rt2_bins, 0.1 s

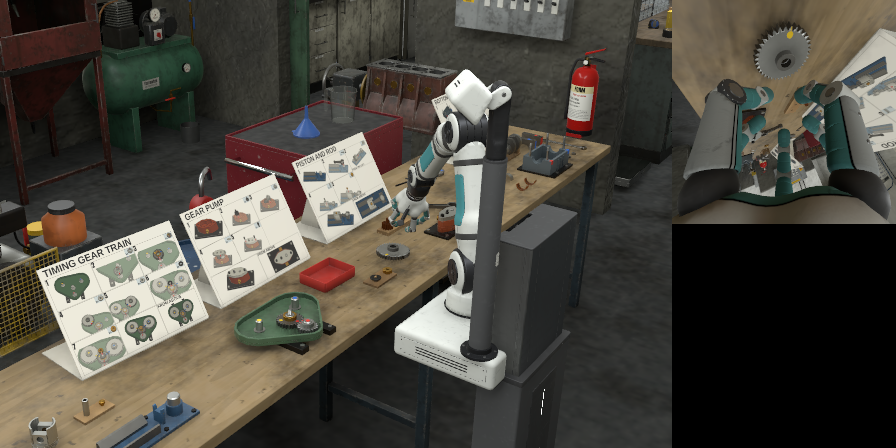R 508 -376 141, 43 -37 -82, 63 -54 57, 51, tips 0 -33 147, 32 -10 146, 20 27 146, -20 27 146, -31 -10 146. Base. Camera -813 1761 1247, 55 -73 -41, -80 -60 0

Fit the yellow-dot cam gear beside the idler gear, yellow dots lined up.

0 132 128 123 131 133 128 168 128 126 128 130 127 128 129 130 128 126 129 128 126 127 128 128 128 128
